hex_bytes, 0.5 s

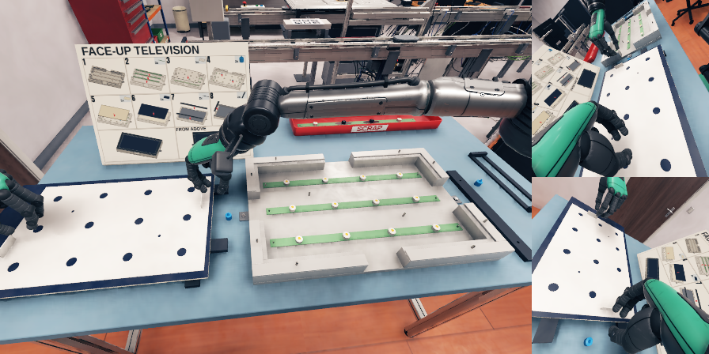R -105 365 323, 0 100 1, -94 -1 33, 20, tips 15 30 124, 24 64 125, 6 64 126, -10 40 66, -22 39 60. L -437 366 231, 1 100 0, -86 1 -51, 19, tips 15 -30 124, 24 -64 125, 6 -64 125, -10 -40 66, -21 -39 60. Base. Head -6 40. Camera 446, 1 72 70, 100 -1 0

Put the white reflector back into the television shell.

80C9098028098044BDCC480080080080080080080080080080080080080080080079A97F7F67E6808B20CD6800800800800800800800800800800800800800800800800800800800800
